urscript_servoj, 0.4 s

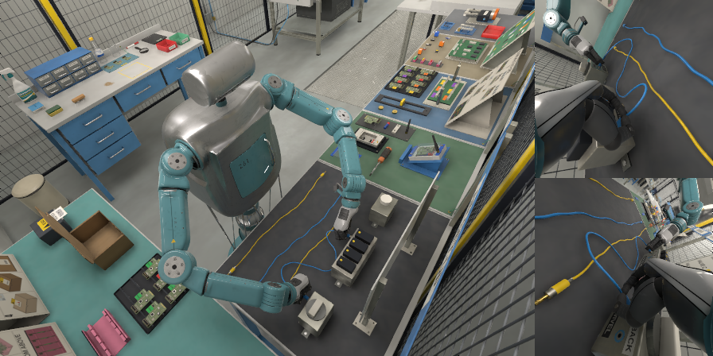R joints 54 47 -70 78 102 -50 -89, 490 -224 37, 28 2 -96, -10 100 -1, 0, tips 20 38 106, 19 53 108, 7 45 63. L joints 59 29 -81 81 78 -40 -50, 489 62 32, 27 0 -96, -3 100 0, 0, tips 19 -38 105, 20 -52 107, 7 -45 63. Torso joints 411. Base. Camera 712 -499 1056, -49 46 -74, 77 62 -13
servoj([0.9383, 0.8124, -1.2278, 1.3596, 1.7801, -0.8791, -1.5457]) # right
rq_move(255) # right
set_thumb([0.020, 0.038, 0.106]) # right
set_index([0.019, 0.053, 0.108]) # right
set_middle([0.007, 0.045, 0.063]) # right
servoj([1.0220, 0.5142, -1.4075, 1.4200, 1.3586, -0.6998, -0.8705]) # left
rq_move(255) # left
set_thumb([0.019, -0.038, 0.105]) # left
set_index([0.020, -0.052, 0.107]) # left
set_middle([0.007, -0.045, 0.063]) # left
set_torso([0.411])
set_base([0.000, 0.000, 0.0000])

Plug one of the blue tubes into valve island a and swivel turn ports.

servoj([0.9377, 0.8273, -1.2215, 1.3843, 1.7698, -0.8613, -1.5297]) # right
set_thumb([0.021, 0.058, 0.093]) # right
set_index([0.023, 0.034, 0.094]) # right
servoj([1.0467, 0.5183, -1.4303, 1.4187, 1.3591, -0.6718, -0.8562]) # left
rq_move(254) # left
set_thumb([0.021, -0.059, 0.092]) # left
set_index([0.024, -0.034, 0.093]) # left
set_base([0.000, 0.000, 0.0002])
